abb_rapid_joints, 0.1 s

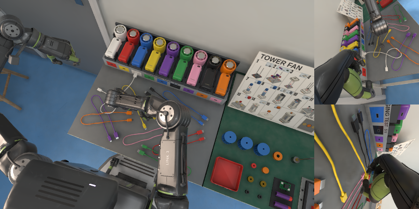R joints 97 -13 -121 81 89 -115 101, 391 -46 36, -39 -65 -65, 87 -50 -2, 5, tips 17 33 106, 18 61 108, 6 45 63, -10 41 57, -22 41 52. L joints 86 72 -61 92 119 -90 -47, 432 339 221, 1 -1 -100, -28 96 -1, 26, tips 16 -18 107, 16 -76 108, 6 -43 74, -10 -40 66, -22 -39 60. Torso joints 336. Base. Camera 167 -133 951, 30 10 -95, 35 -94 1
T_ROB_R: MoveAbsJ [97.3,-13.2,-121.3,80.8,89.1,-115.4,101.0], vmax, fine, tool0;
T_ROB_R: g_MoveTo 5.1;
T_ROB_R: Set_thumb [17.4,32.6,106.2];
T_ROB_R: Set_index [18.1,60.8,107.6];
T_ROB_R: Set_middle [6.4,44.8,63.4];
T_ROB_R: Set_ring [-10.0,41.2,57.2];
T_ROB_R: Set_little [-21.6,41.1,51.7];
T_ROB_L: MoveAbsJ [85.5,71.6,-61.0,92.2,118.5,-90.2,-47.3], vmax, fine, tool0;
T_ROB_L: g_MoveTo 26.3;
T_ROB_L: Set_thumb [16.2,-18.2,106.6];
T_ROB_L: Set_index [16.5,-75.6,107.9];
T_ROB_L: Set_middle [6.4,-43.3,74.0];
T_ROB_L: Set_ring [-9.7,-40.4,66.2];
T_ROB_L: Set_little [-21.7,-39.2,59.8];
Set_torso [336.1];
Set_base [0.0,0.0,0.0];

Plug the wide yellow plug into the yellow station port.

T_ROB_R: MoveAbsJ [100.5,-15.2,-120.5,80.2,88.9,-115.0,97.1], vmax, fine, tool0;
T_ROB_R: g_MoveTo 0.0;
T_ROB_R: Set_thumb [18.2,38.1,103.7];
T_ROB_R: Set_index [19.1,55.3,105.1];
T_ROB_R: Set_middle [6.4,44.8,63.2];
T_ROB_R: Set_ring [-9.9,42.1,56.3];
T_ROB_R: Set_little [-21.5,41.8,50.9];
T_ROB_L: MoveAbsJ [85.5,71.6,-61.0,92.3,118.5,-90.1,-47.3], vmax, fine, tool0;
T_ROB_L: Set_thumb [16.7,-18.3,107.3];
T_ROB_L: Set_index [16.5,-75.7,107.9];
T_ROB_L: Set_middle [6.4,-43.3,74.1];
T_ROB_L: Set_little [-21.5,-39.2,59.5];
Set_base [0.1,0.0,0.0];
